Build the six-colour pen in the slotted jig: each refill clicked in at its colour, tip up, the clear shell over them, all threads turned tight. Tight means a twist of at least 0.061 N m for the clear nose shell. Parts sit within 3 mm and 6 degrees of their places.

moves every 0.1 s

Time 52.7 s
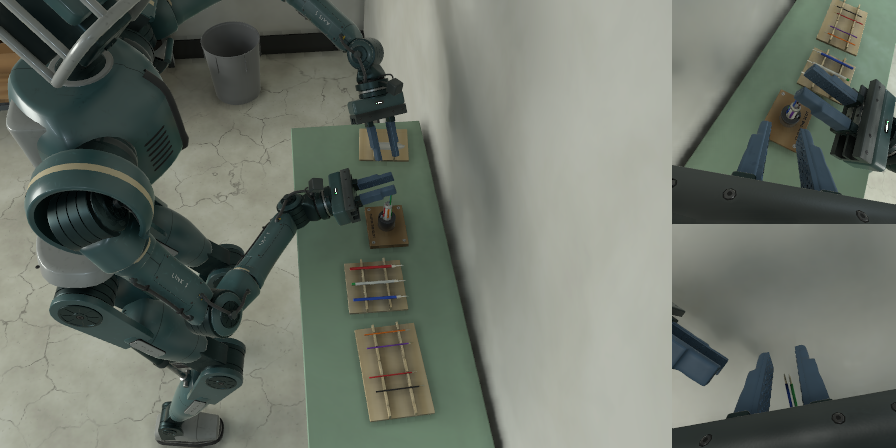C552 R529747472594468508508500400025e442756401 L525747489522575437406500467027e457682567

R499500494
R499500495
R499500495
R500501496
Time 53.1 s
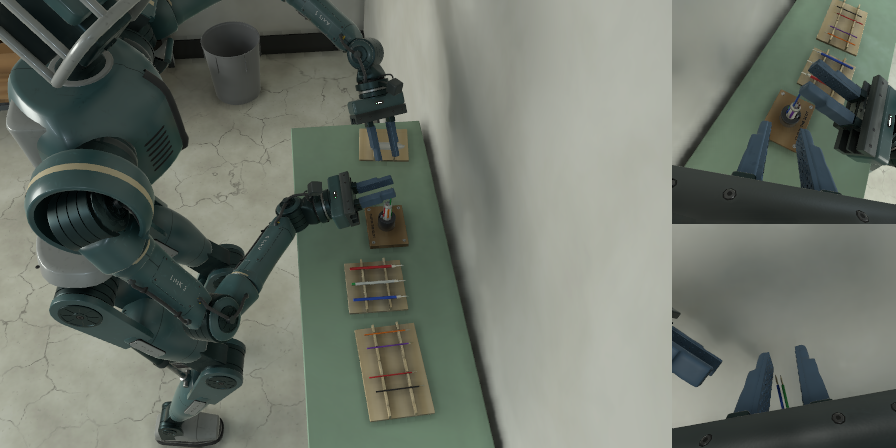C552 R528747469594468508508500400025e441756399 L525747489522575437406500467027e457682567

R500503498
R500504500
R500505500
R500504500
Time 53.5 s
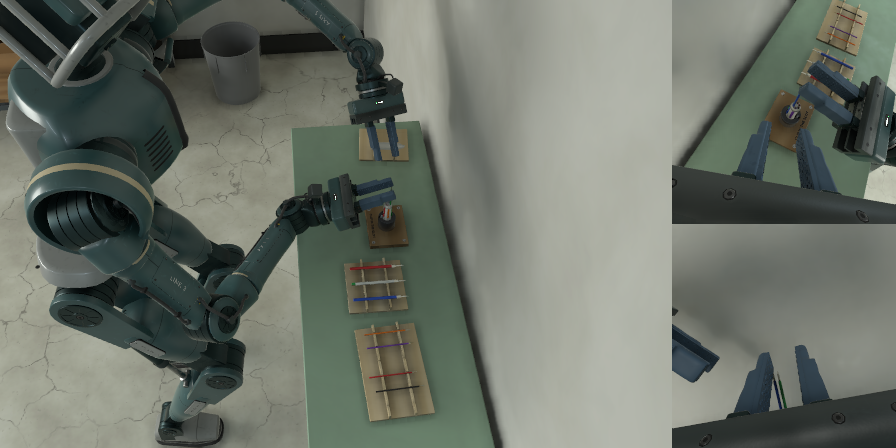C552 R528748469594468508508500400025e441756399 L525746489522575437406500467027e457682567

R500506500
R500508500
R500509500
R500511500
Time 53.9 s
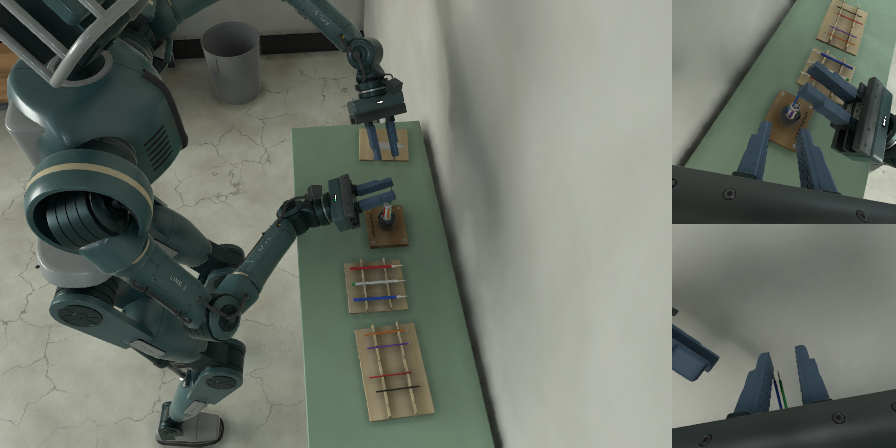C552 R528748469594466507508501400025e441756399 L525746489522575437406500467027e457682567

R500513500
R500514500
R501501500500500501500
R500501500499500502500
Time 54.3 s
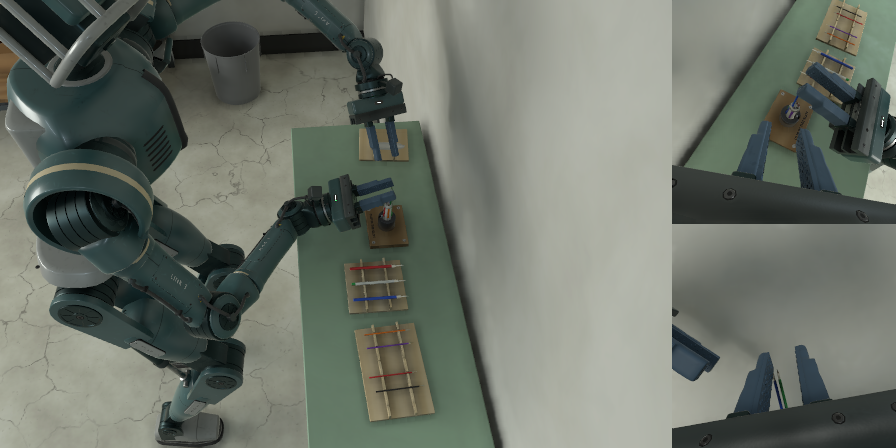C552 R528748469593465507508502400025e442756400 L525747489522575437406500467027e457682567

hold
hold
hold
hold
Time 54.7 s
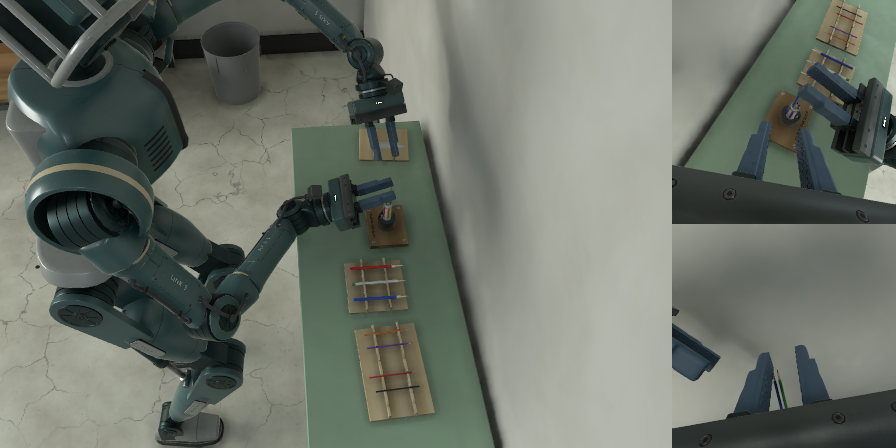C552 R528748469594466507508501400025e441756399 L525746489522575437406500467027e457682567

R489500498499500502500
R479497496499500503500
R478494491498501509500
R483491484498501515500
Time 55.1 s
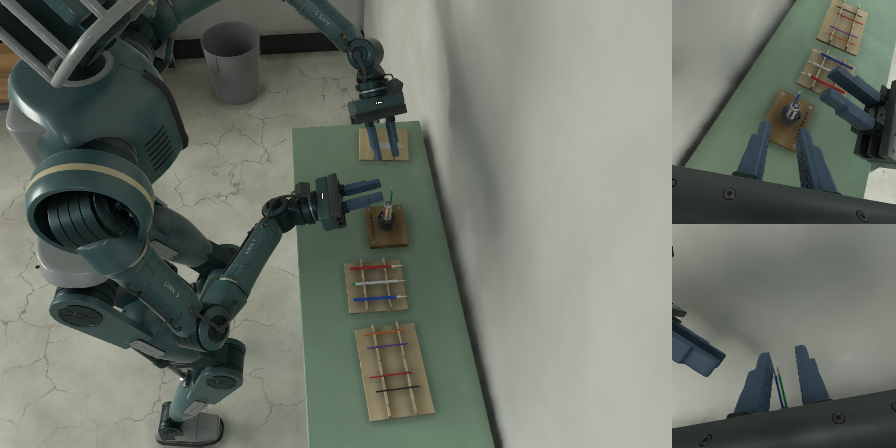C552 R521747467597475507507499400025e436758395 L525746489522575437406500467027e457682567

R492494476498501518500
R499499471498501519500
R506503469498501520500
R509505469498501520500
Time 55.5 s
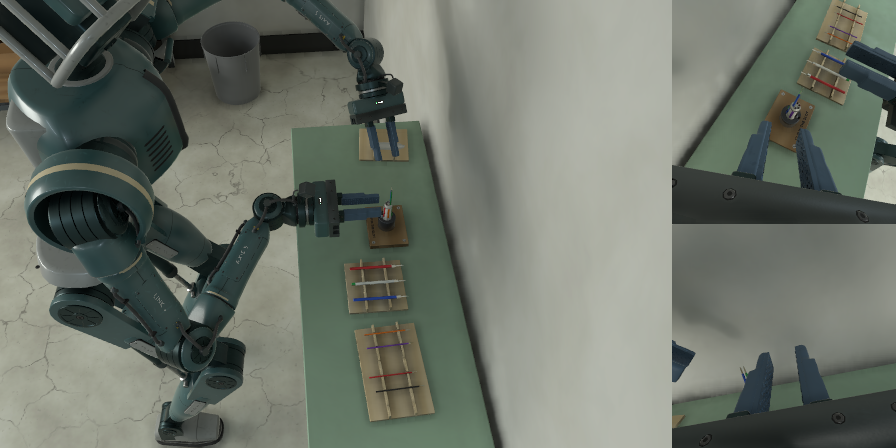C552 R521746454600504507507499400025e431758386 L525746489522575437406500467027e457682567

R512507470498501519500
R512509471499500519500
R512510471499499520500
R511510471498499520500
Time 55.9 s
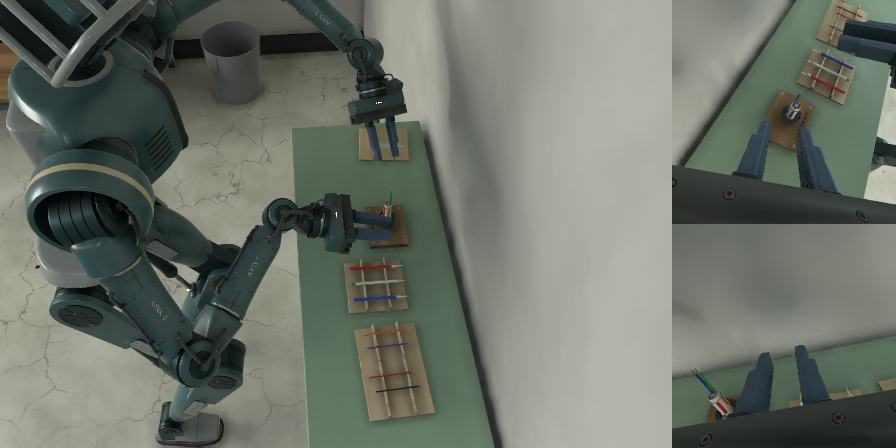C552 R526750442595531507508499400025e434755378 L525747489522575437406500467027e457682567

R509511471498499520500
R508512470498499521500
R506513470498498521500
R504514470498498520500
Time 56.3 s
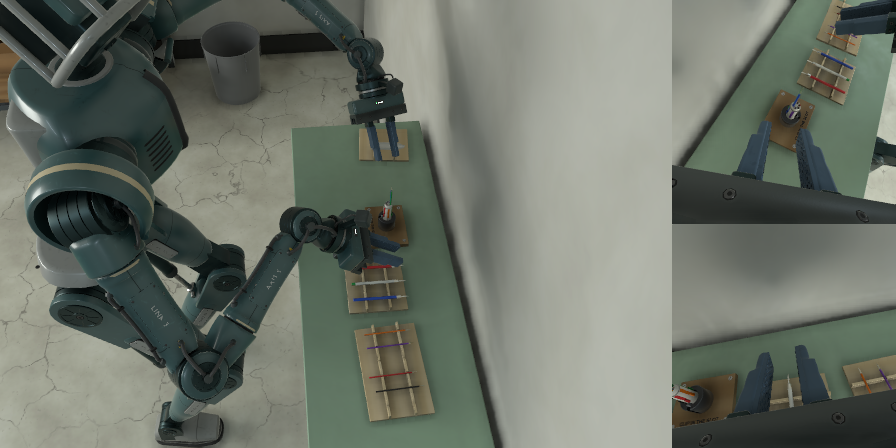C552 R529755430581558508510498401025e440748369 L525747489522575437406500467027e457682567

R502515470498498520500
R500515470498499520500
R499515470498499520500
R499517470498499520500
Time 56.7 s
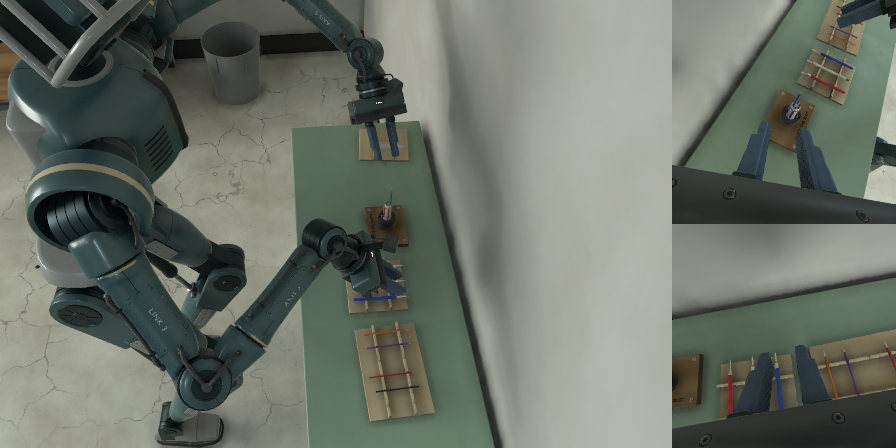C552 R529761417562578507513499401025e444741362 L525746489522575437406500467027e457682567

R500519471498500520500
R500520473498500520500
R502522477498500519500
R503523481498500517500
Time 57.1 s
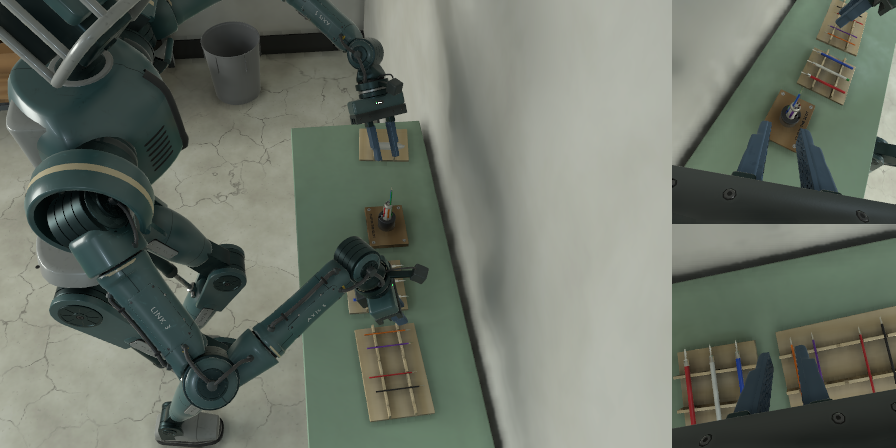C552 R530770406538592505513500401025e448736360 L525746489522575437406500467027e457682567

R504520489498500511500
R503514495
R502507499
hold
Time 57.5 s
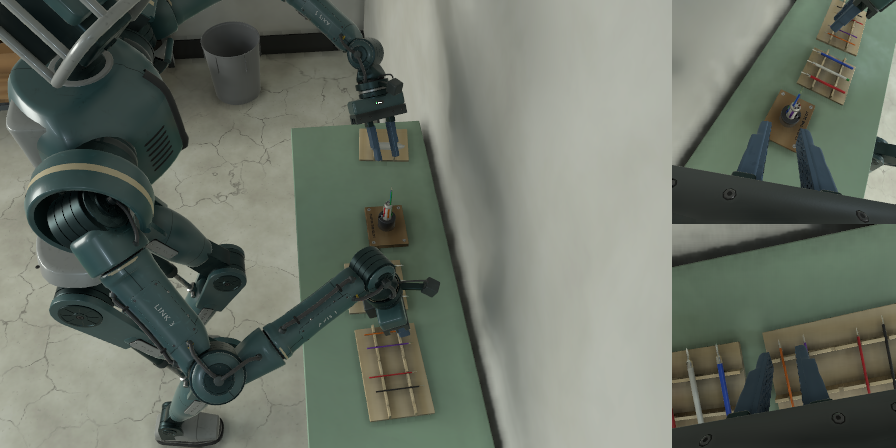C552 R531775404531595504513500401025e450736362 L525746489522575437406500467027e457682567

hold
R500500500
R500502500500500500490
R503508502
R505515505
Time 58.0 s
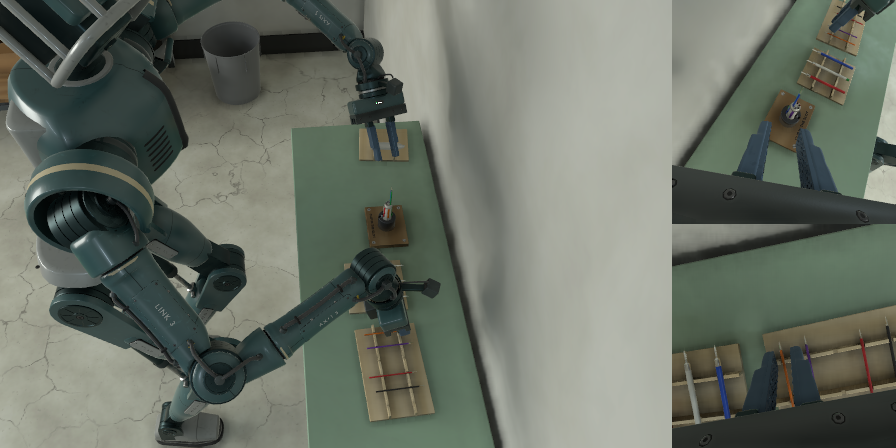C552 R531777405531595504513500401015e450736363 L525746489522575437406500467027e457682567

R505516504
R503513502
R503509500e499505505
R502506501
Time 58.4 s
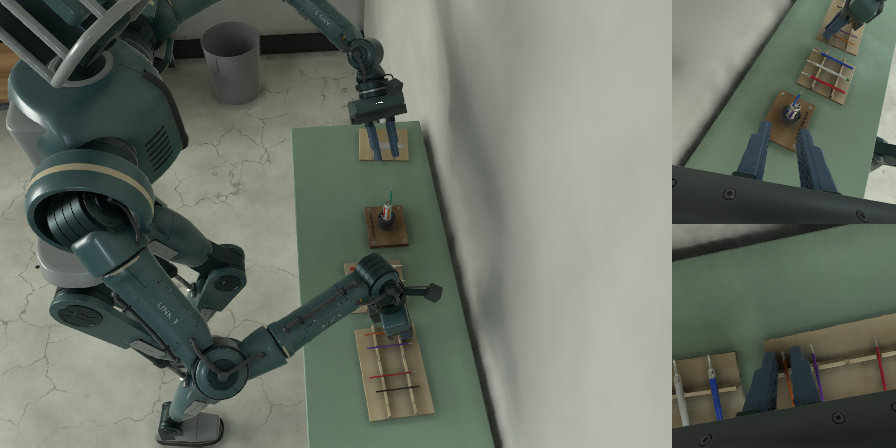C552 R533781406531595504513500401015e451738365 L525747489522575437406500467027e457682567

R501503500
R500501500
hold
R500500500500500500485
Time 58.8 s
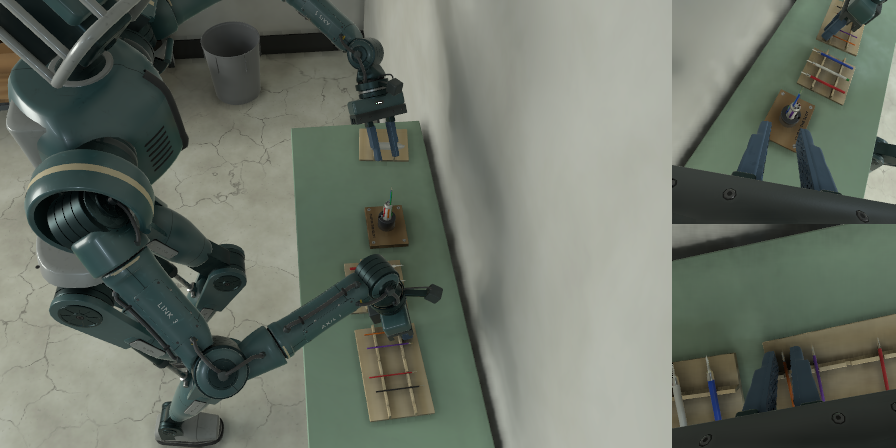C552 R533782406531595504513500401015e451738366 L525746489522575437406500467027e457682567

hold
hold
hold
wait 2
R500496500
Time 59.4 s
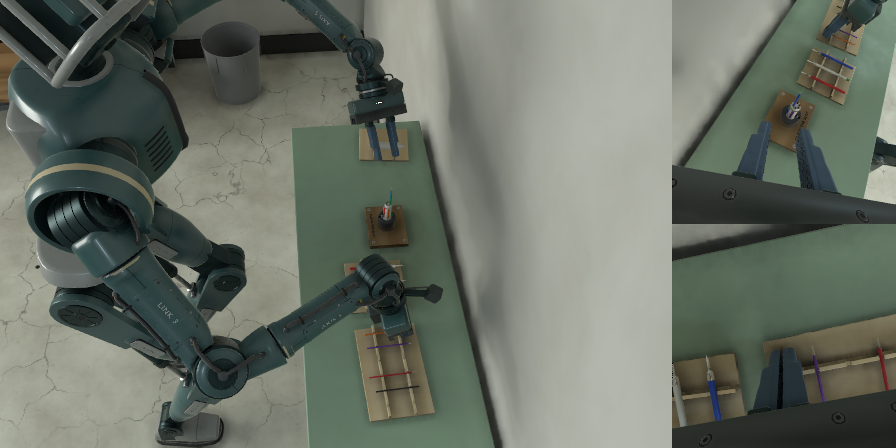C552 R533782406531595504513500401002e451738366 L525747489522575437406500467027e457682567

R500491501501500499500
R501480504501500492500
R500472507502500485500
R499468513502501482500
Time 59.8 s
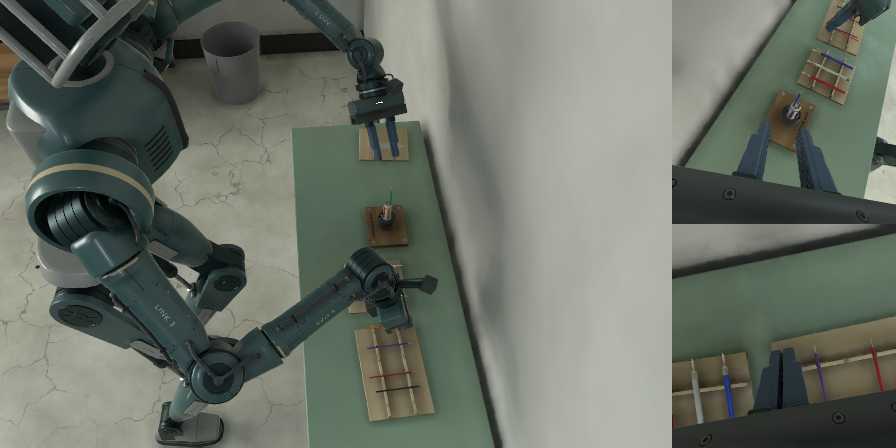C552 R533777407538592505513500401002e448738363 L525747489522575437406500467027e457682567

R497469518502501481500
R496471523502501480500
R494474525502501480500
R494476527502502480500e487514508
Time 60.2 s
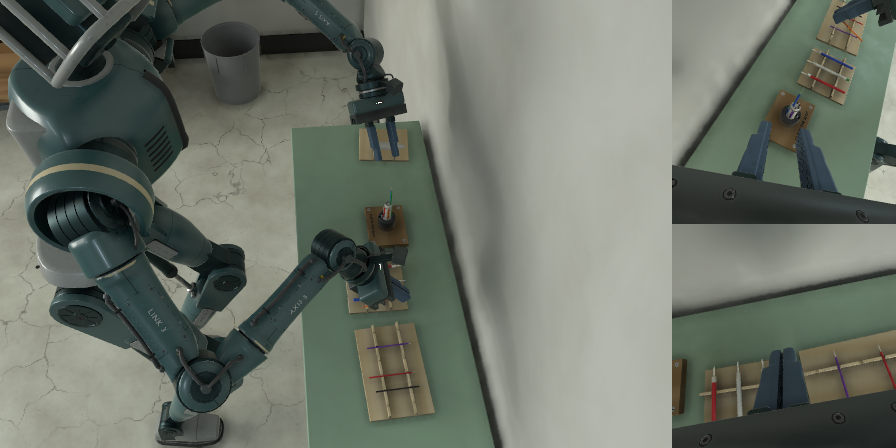C552 R532764415563578506511499401002e443741361 L525747489522575437406500467027e457682567

R493478528502502480500e487516512
R492480529502502480500e488517514
R492481530502501480500e489517516
R492482530502501480500
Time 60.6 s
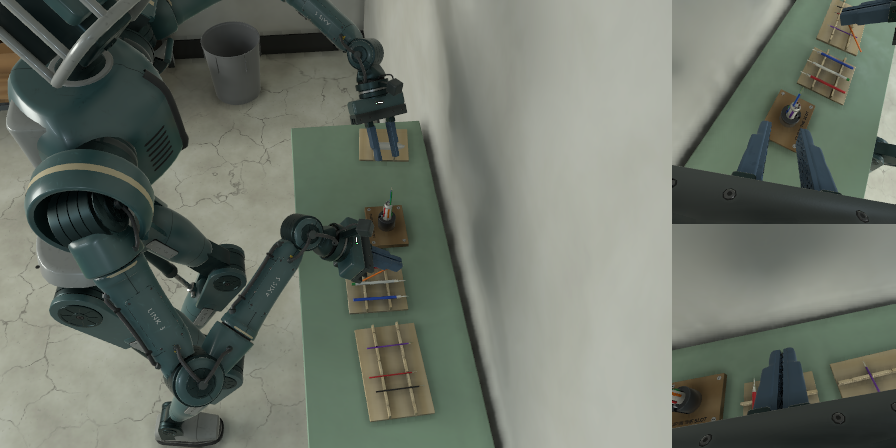C552 R529755426582557506508499400002e439747367 L525747489522575437406500467027e457682567

R491482531502502480500
R491483531501502480500
R491484531501501480500
R491486532501500480500
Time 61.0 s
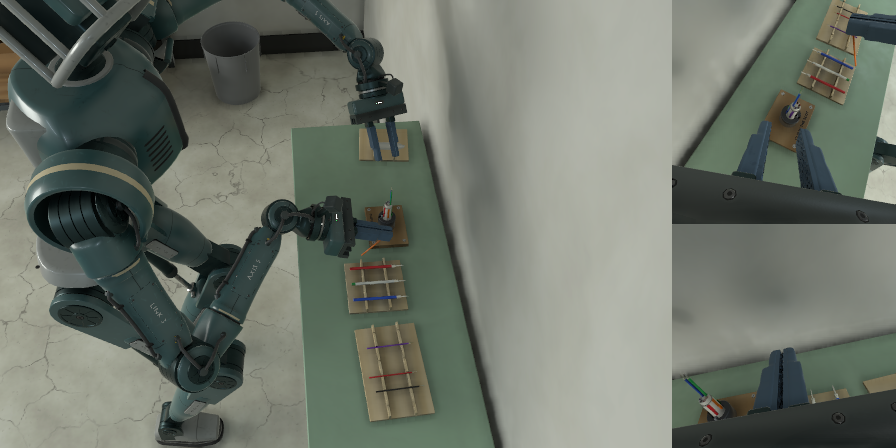C552 R525748439595531505505499400002e434754376 L525747489522575437406500467027e457682567

R491486532502500480500
R491487533502500479500
R492488533501499479500
R494490535501499480500
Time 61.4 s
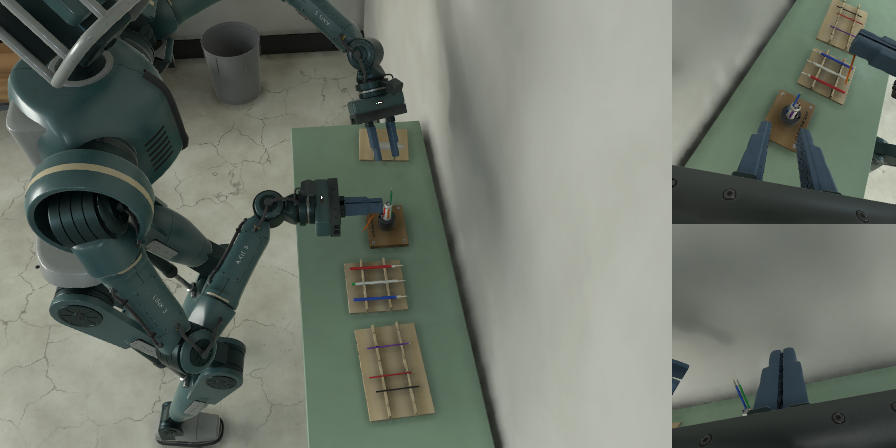C552 R521742453600502505505500400002e431758386 L525747489522575437406500467027e457682567

R497492534501498480500
R502495532502498481500
R508499527501497483500
R511502518501498490500
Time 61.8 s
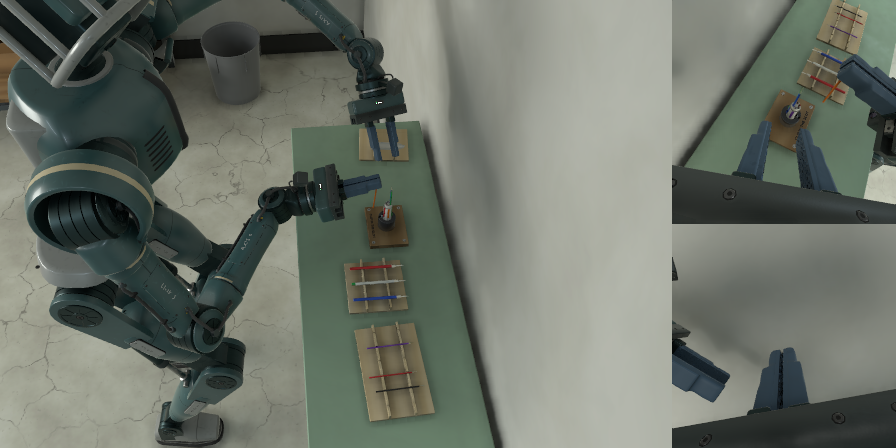C552 R522740468596472507508500400002e435758396 L525747489522575437406500467027e457682567

R511503508
R507502503
R503501500500500500500
hold
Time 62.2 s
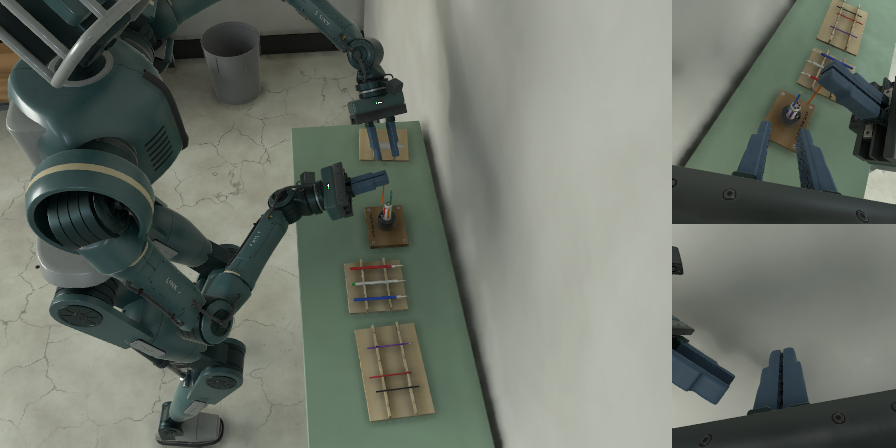C552 R525741470595469508508500400002e438757399 L525746489522575437406500467027e457682567

hold
hold
R502501500
R505502500
R506502501
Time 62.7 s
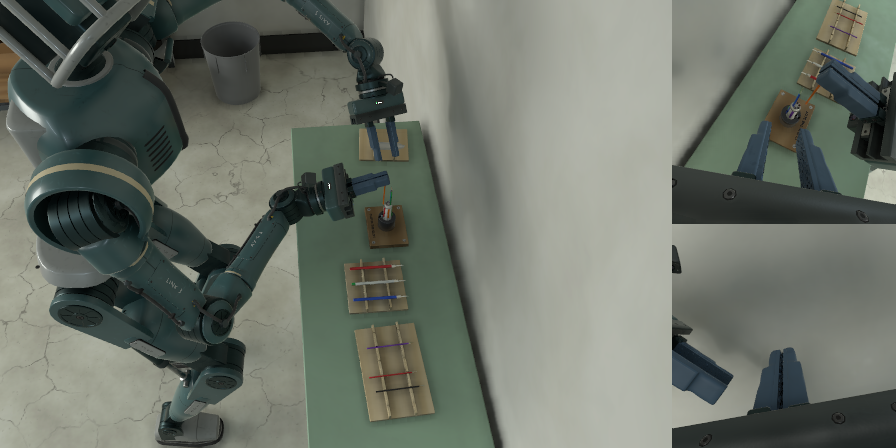C552 R525741470595468508508500400002e438757399 L525746489522575437406500467027e457682567

R506502501
R506502501
R505501500
R503502500
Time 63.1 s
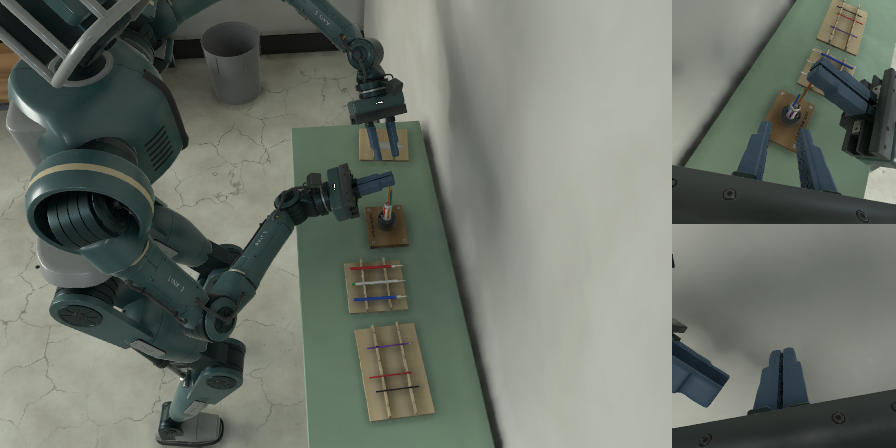C552 R528742470594468508508500400002e439757400 L525747489522575437406500467027e457682567

R501504500
R500505500
R500505500
R500506501
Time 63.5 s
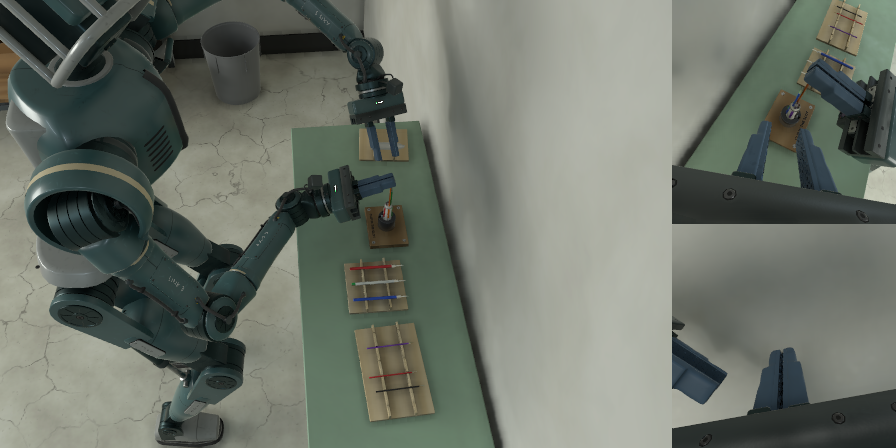C552 R528743470594468508508500400002e440757400 L525746489522575437406500467027e457682567

R500500500
R500500500
hold
hold
hold
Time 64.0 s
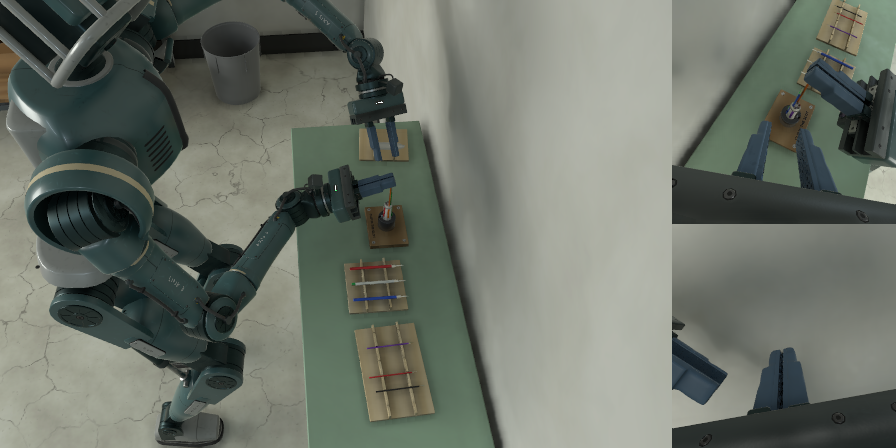C552 R528742470594468508508500400002e439757400 L525747489522575437406500467027e457682567

hold
R500499500
R500498500
R500497501
R499497501
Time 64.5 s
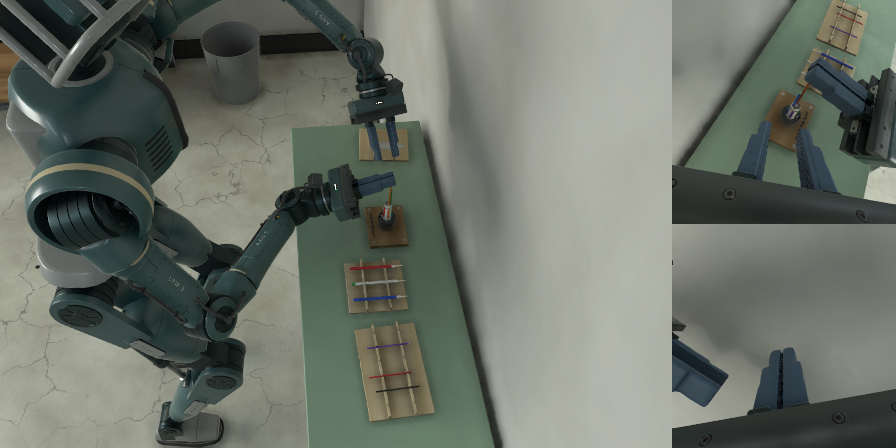C552 R528742471595468508508500400002e439757400 L525747489522575437406500467027e457682567

R499499501
R500502500
R500504500
R500504500
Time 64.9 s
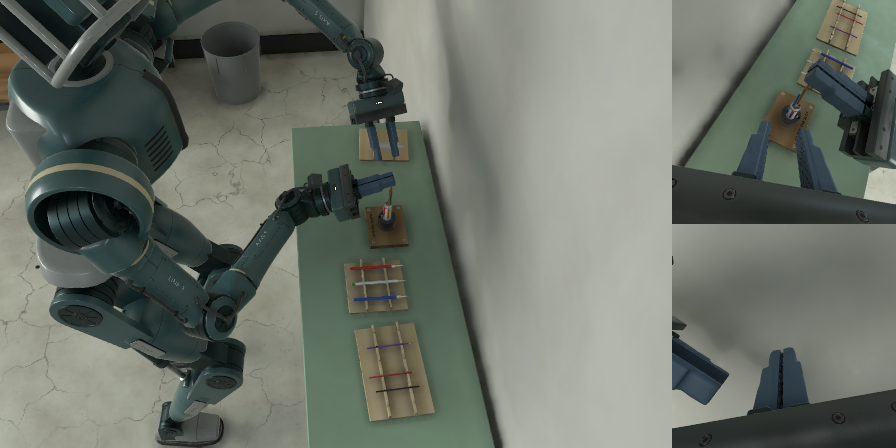C552 R528742471595468508508500400002e439757400 L525747489522575437406500467027e457682567

R500505500
R500505500
R500505500
R500505500
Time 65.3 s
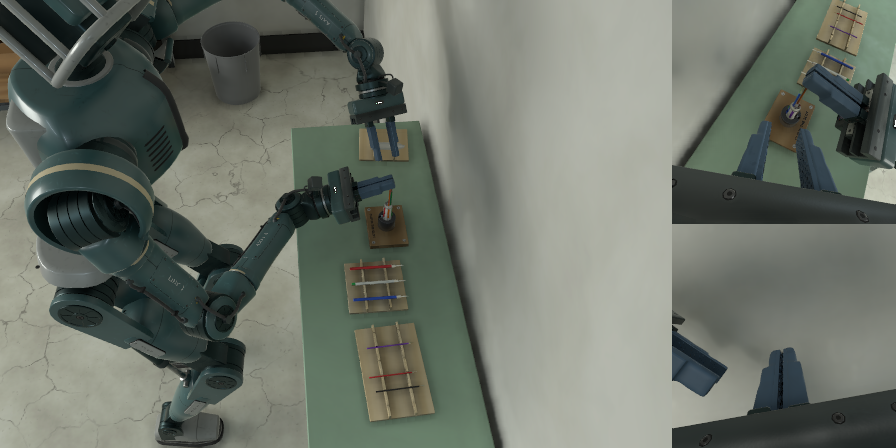C552 R528744471594468508508500400002e439757400 L525747489522575437406500467027e457682567

R500505500
R500505501
R500504500500500500523
R500502500
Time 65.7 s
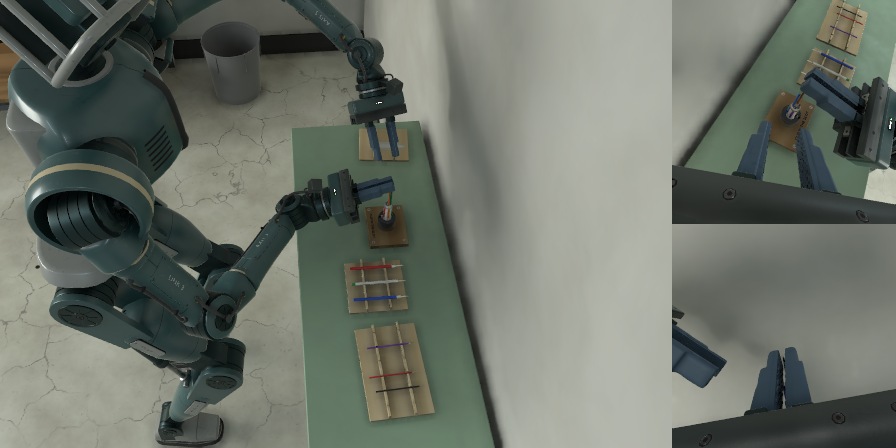C552 R528746471594468508508500400005e439757401 L525747489522575437406500467027e457682567

hold
hold
hold
hold
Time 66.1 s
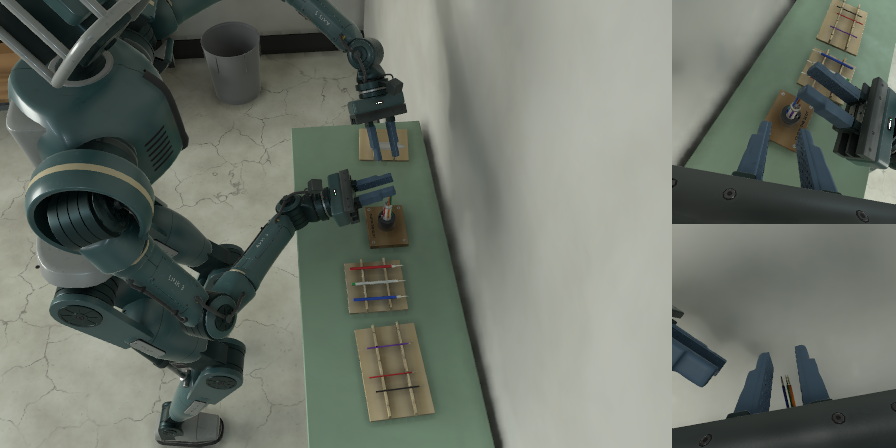C552 R528746471594468508508500400025e439757401 L525747489522575437406500467027e457682567

hold
hold
R500500501
R499500503
R498500505
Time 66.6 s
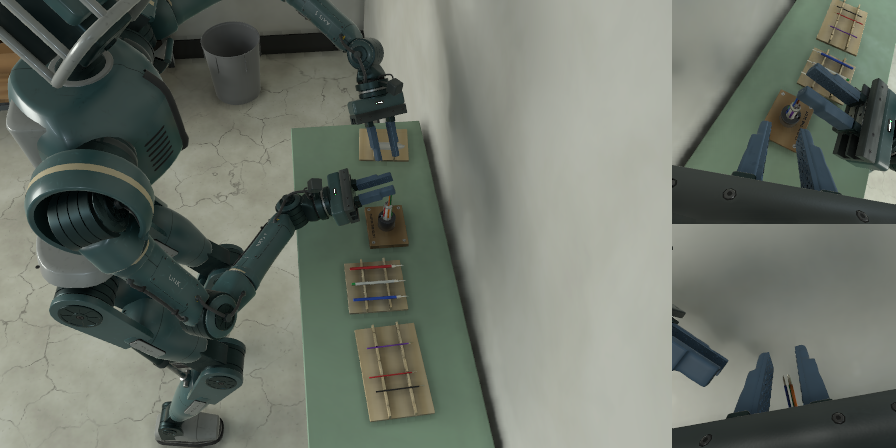C552 R528746472594468508508500400025e439757401 L525747489522575437406500467027e457682567

R498500506
R498500506
R498500506
R498501504
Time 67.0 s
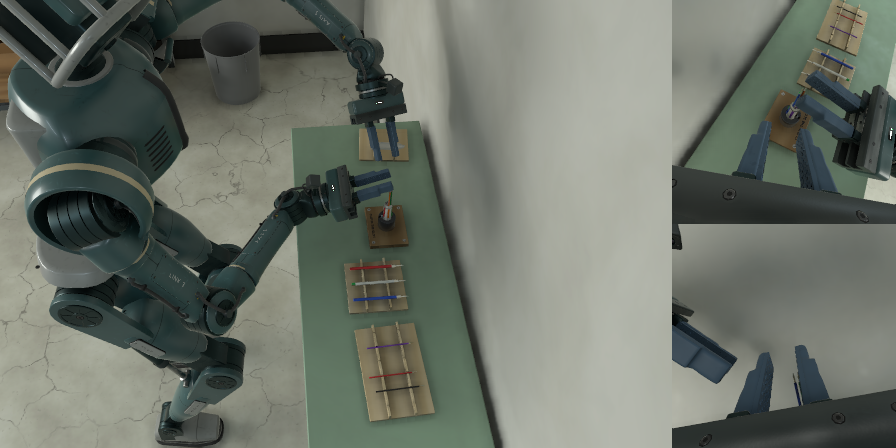C552 R527746474594468508508500400025e439757403 L525747489522575437406500467027e457682567

R499503502
R500504500
R500504500
R500505500
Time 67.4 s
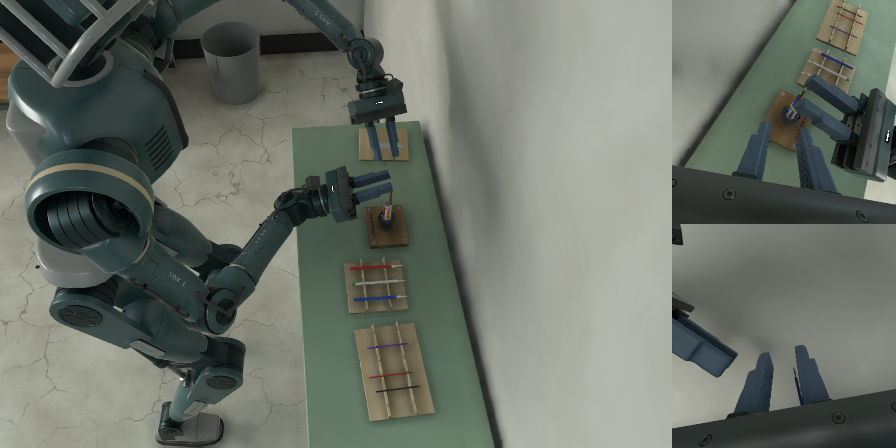C552 R527748474594468508508500400025e439757404 L525747489522575437406500467027e457682567

R500505500
R500507500
R500508500
R500510500
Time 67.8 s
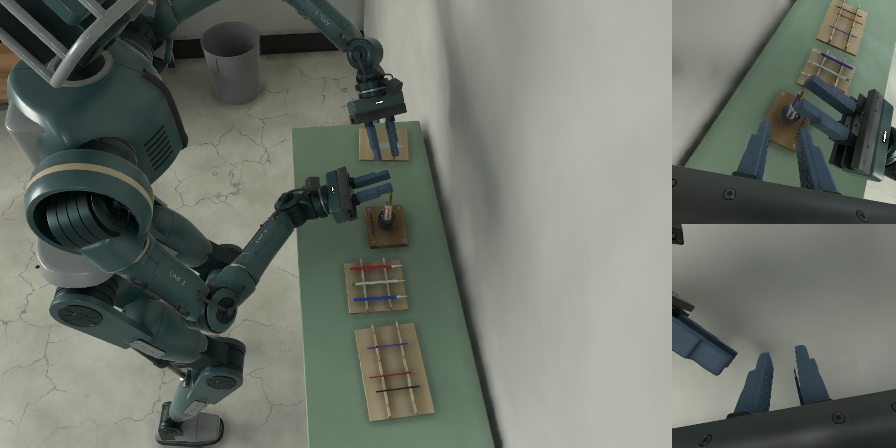C552 R527748474594466508508500400025e439757404 L525746489522575437406500467027e457682567

R500512500
R500514500
R501501500500500500500
R500501500500500502500
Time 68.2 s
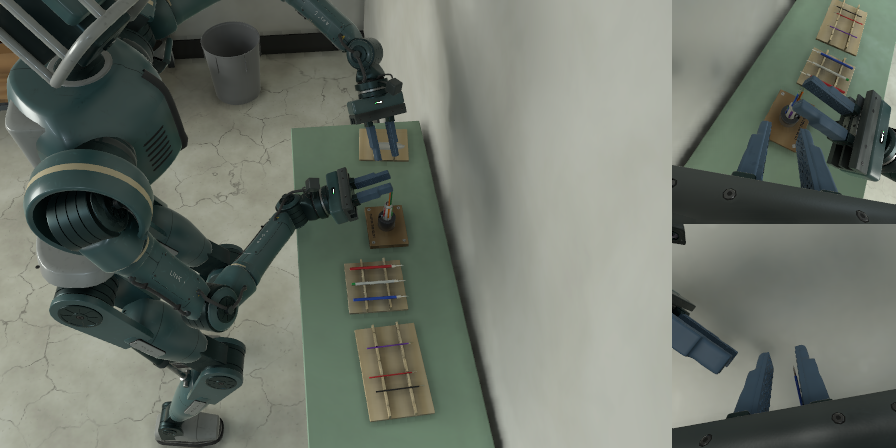C552 R527748474593465508508499400025e440757405 L525747489522575437406500467027e457682567

hold
hold
hold
hold
R498502499500500502500
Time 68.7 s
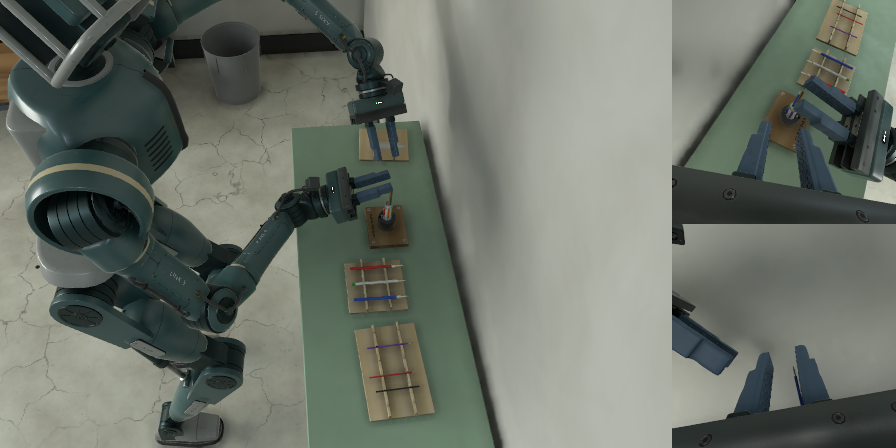C552 R527748474594466508508500400025e439757404 L525746489522575437406500467027e457682567

R489500499
R480498497500500503500
R478494490499500506500
R483491482498499511500
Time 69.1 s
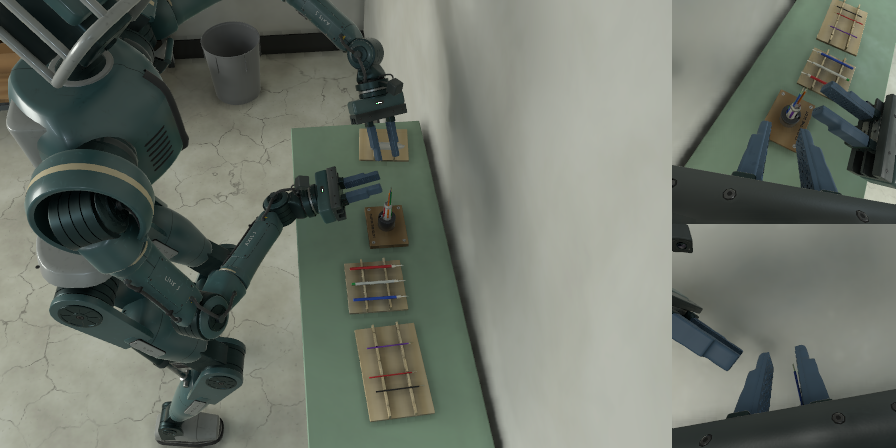C552 R520747473596472508508500400025e434759401 L525747489522575437406500467027e457682567

R493493474498498515500
R501498469498498517500
R508502467498499518500
R512504468498499518500
